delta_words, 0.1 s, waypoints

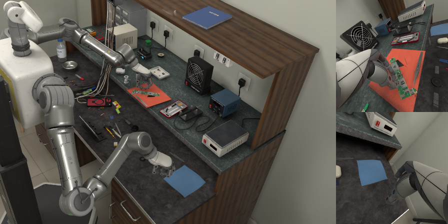R 79 1208 1025, 0 100 0, 100 0 -9, 8, tips 17 33 122, 19 68 124, 7 47 80, -11 44 71. L -40 1152 1593, 3 99 -12, -100 4 8, 0, tips 18 -40 122, 19 -62 123, 7 -47 72, -11 -45 64. Base. Camera 1341, 5 63 77, 100 -9 0

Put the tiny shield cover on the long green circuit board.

R right 0 tipaway 0 open 1t500499500i500500500m500500500r500500500 L right 1 down 11 away 1 tipaway 1t500497499i501503498m500500500r500500500 B500500500
